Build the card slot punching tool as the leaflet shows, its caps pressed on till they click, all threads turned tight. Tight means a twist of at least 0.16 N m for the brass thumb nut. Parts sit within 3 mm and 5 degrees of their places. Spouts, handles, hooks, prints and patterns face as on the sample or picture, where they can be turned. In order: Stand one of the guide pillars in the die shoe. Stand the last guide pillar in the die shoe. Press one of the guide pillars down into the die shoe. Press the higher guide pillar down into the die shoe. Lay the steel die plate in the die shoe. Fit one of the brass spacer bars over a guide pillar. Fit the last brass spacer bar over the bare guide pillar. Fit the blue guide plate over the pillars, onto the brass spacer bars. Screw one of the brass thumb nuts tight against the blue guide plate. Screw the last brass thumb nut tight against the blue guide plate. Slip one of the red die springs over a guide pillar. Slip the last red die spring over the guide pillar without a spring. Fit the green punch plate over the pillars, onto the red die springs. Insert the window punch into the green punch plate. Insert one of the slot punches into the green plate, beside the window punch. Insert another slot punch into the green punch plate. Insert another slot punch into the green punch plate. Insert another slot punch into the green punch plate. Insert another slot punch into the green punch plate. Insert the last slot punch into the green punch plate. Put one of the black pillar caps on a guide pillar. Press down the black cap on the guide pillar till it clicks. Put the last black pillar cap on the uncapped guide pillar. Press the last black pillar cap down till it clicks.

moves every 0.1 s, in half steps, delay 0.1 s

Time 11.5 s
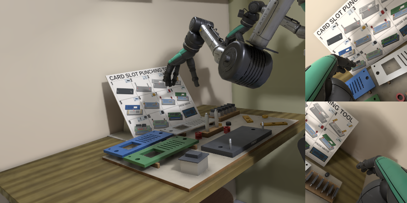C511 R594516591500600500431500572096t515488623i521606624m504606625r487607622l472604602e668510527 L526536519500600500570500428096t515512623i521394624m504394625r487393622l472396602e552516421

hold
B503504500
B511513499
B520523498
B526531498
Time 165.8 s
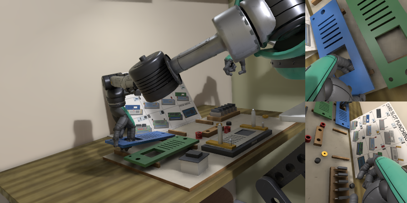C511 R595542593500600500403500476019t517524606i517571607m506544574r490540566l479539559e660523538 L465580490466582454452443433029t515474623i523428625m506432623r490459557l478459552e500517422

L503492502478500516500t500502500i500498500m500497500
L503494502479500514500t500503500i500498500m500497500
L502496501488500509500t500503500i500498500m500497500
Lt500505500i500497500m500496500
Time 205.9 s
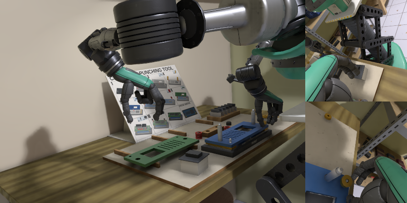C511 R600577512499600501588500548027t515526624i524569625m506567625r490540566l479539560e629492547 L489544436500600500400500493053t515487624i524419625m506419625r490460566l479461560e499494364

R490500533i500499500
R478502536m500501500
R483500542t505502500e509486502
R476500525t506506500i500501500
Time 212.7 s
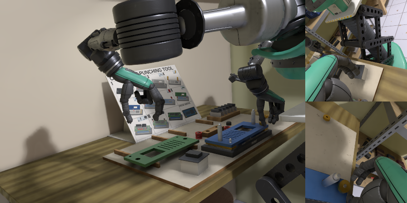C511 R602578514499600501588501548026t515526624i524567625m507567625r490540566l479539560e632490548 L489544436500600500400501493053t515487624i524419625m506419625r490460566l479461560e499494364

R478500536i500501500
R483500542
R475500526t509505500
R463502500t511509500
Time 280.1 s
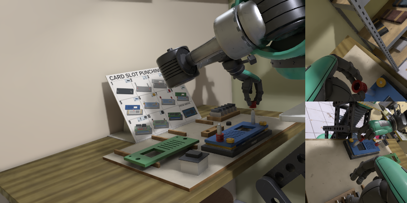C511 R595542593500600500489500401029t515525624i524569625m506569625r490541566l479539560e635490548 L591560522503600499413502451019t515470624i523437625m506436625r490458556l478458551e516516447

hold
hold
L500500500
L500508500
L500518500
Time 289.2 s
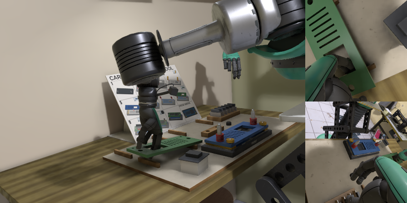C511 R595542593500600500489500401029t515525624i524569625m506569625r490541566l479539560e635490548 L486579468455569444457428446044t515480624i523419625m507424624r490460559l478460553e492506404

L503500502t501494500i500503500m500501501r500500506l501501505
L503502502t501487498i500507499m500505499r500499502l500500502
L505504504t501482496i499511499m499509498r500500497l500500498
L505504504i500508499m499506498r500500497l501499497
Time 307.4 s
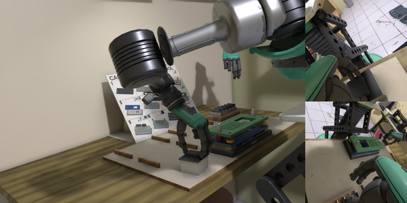C511 R595542593500600500489500401029t515525624i524569625m506569625r490541566l479539560e635490548 L523577452500600501420499560039t515479624i524426625m506426625r490460565l479461559e492506392

L501500498t500502501i500499501m500499501r500500501l500500501
L501502498t500502501
L500504500t501487498i499506500m500506499r500500499l500500499
L500502500t503469491i499516496m499515495r500500497l500500497
Lt504458483i498522494m499521492l501500497
Lt504459484r500500497l501499497
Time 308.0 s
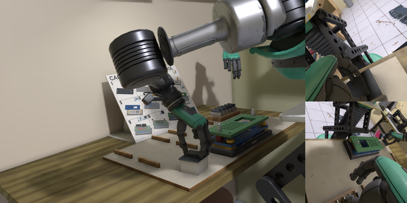C511 R595542593500600500489500401029t515525624i524569625m506569625r490541566l479539560e635490548 L523577452500600501420499560037t515479624i523427625m506428625r490460564l479461558e492506392

Lt504459483i498520494m500520492r500500497
Ll500500498
Lr500500497l500500498
hold
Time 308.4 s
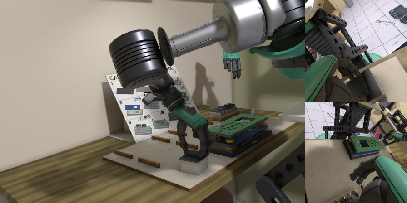C511 R595542593500600500489500401029t515525624i524569625m506569625r490541566l479539560e635490548 L523577452500600501420499560035t515478624i524428625m507428625r490460561l479460555e492506392

Lm498521492r500499497l500499498
L501496498
L500490500
L500486500t505459483r499499499l500499498
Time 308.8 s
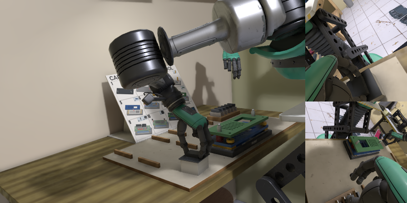C511 R595542593500600500489500401029t515525624i524569625m506569625r490541566l479539560e635490548 L523577452500600501420499560035t515478624i524428625m506428625r490459557l479459552e492506392

L500484500
L500484500
Li498521494r500499499
hold
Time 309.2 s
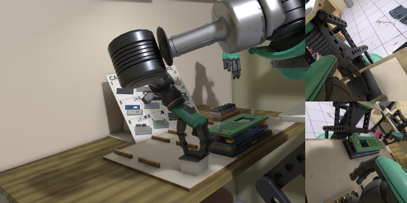C511 R595542593500600500489500401029t515525624i524569625m506569625r490541566l479539560e635490548 L523577452500600501420499560035t515478624i524428625m506428625r490458557l478458551e492506392

hold
L502472501
L503452500
L503424500
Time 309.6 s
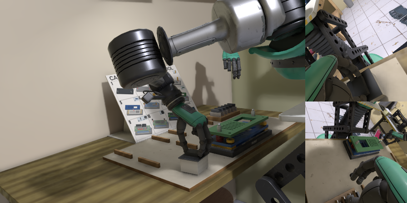C511 R595542594500600500489500401029t515525624i524569625m506569625r490541566l479539560e635490548 L523575452500600501420500560035t515478624i524428625m506428625r490458556l478458551e492505392

L503394502
L507382508e493460502
L517388518e492462517
L538414539498504499500e494480548
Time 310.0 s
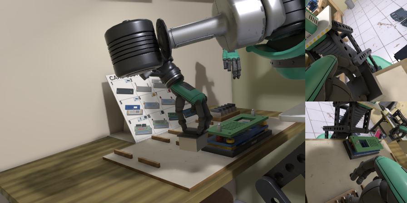C511 R595542593500600500489500401029t515525624i524569625m506569625r490541566l479539560e635490548 L524557453500600501420499560035t515478624i524428625m506428625r490458556l478458551e491499390

L557440560498506499500e497492578
L569464574500506500500e502498597
L574478578502506501500e510500603
L577484578500506500500e518502603
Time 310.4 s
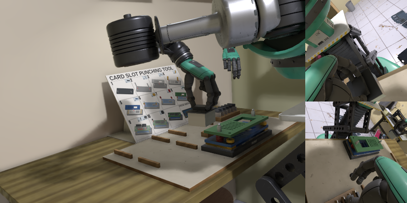C511 R595542593500600500489500401029t515525624i524569625m506569625r490541566l479539560e634490548 L534545464500600500422500563035t515478624i524428625m506428625r490458556l478458551e491497405

L575484576500506500500e526498602
L572484577501506498500e534496601
L574482578503506500500e542494597
L574482578502506501500e551494596
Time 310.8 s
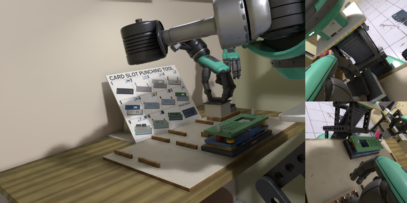C511 R595542594500600500489500401029t515525624i524569625m506569625r490541566l479539560e635490548 L550543481500600500425500566035t515478624i524428625m506428625r490458556l478458551e496497427

L574480578502506501500e557492590
L572480577503506500500e564490585
L572482577503506500500e572490581
L572494574503506500500e576490575
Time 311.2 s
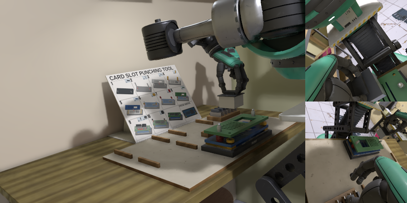C511 R595542594500600500489500401029t515525624i524569625m506569625r490541566l479539560e635490548 L567541499499600500429500570035t515478624i524428625m506428625r490458556l478458551e513496451

L567514568503504500500e576488565
L546542549503504500500e559506542
L522562527e537524520
L505560506e515526506
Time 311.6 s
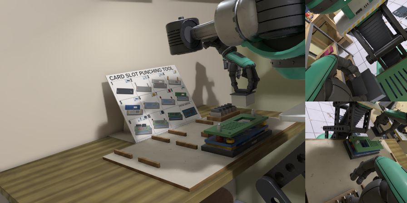C511 R595542594500600500489500401029t515525624i524569625m506569625r490541566l479539560e635490548 L579546511500600500431500572035t515478624i524428625m506428625r490458556l478458551e524496460

L498538499e504516501
L498514496e500508500
Le498500499
hold
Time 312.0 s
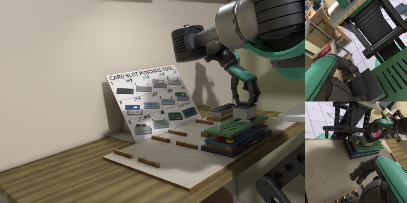C511 R595542594500600500489500401029t515525624i524569625m506569625r490541566l479539560e634490548 L579557512500600500431500572035t515478624i524428625m506428625r490458556l478458551e527501461

hold
hold
L501494498499500502500
L501498498497500500500
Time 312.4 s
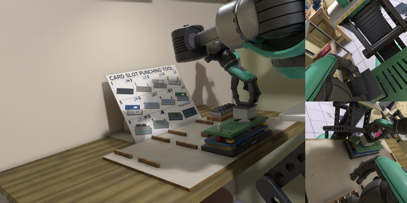C511 R595542594500600500489500401029t515525624i524569625m506569625r490541566l479539560e634490548 L580557513500600501431499572035t515478624i524428625m506428625r490458556l478458551e526501460

L501502498
L501502498
L501502498
L500500497
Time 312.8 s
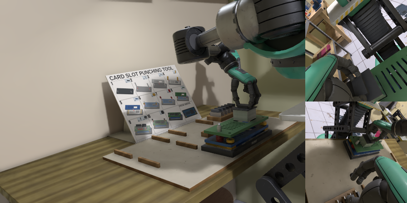C511 R595542594500600500489500401029t515525624i524569625m506569625r490541566l479539560e634490548 L580559513499600499431500572035t515478624i524428625m506428625r490458556l478458551e528502461

L500502497
L501504498
L501490498
hold
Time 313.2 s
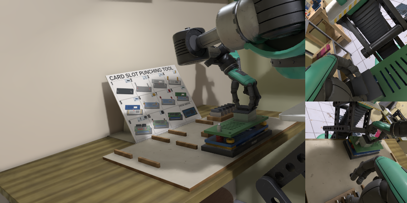C511 R595542593500600500489500401029t515525624i524569625m506569625r490541566l479539560e634490548 L580560512500600500431500572035t516478624i524428625m506428625r490458556l478458551e527503461

hold
hold
hold
hold
L502486501
